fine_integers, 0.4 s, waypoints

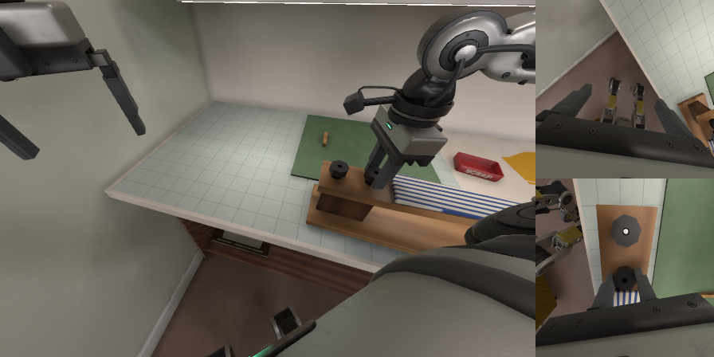R 245 -335 145, 0 0 -100, 87 -49 0, 34. L 394 91 269, 0 0 -100, 0 -100 0, 110. Base. Camera 113 -35 396, 62 -30 -72, -43 -90 0
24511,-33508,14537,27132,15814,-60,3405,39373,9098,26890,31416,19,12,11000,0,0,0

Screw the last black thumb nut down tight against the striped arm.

24512,-33507,14537,26684,16562,-66,4705,39349,9118,26907,31412,22,18,11000,-5,4,0
